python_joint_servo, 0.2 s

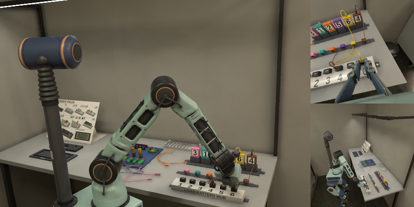R joints 59 34 12 116 74 31 -128, 500 -282 924, 65 15 -74, 22 -97 -1, 14. Torso joints 360. Base. Camera -647 -832 1644, 74 63 -26, 64 -77 -6
arm.servo_j([1.024, 0.602, 0.214, 2.018, 1.291, 0.540, -2.238])
arm.gripper.move(0.014)
torso.move(0.360)
base.move(0.000, 0.000, 0.000)

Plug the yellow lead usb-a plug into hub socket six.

arm.servo_j([1.011, 0.630, 0.211, 2.008, 1.287, 0.517, -2.235])
arm.gripper.move(0.000)
torso.move(0.359)
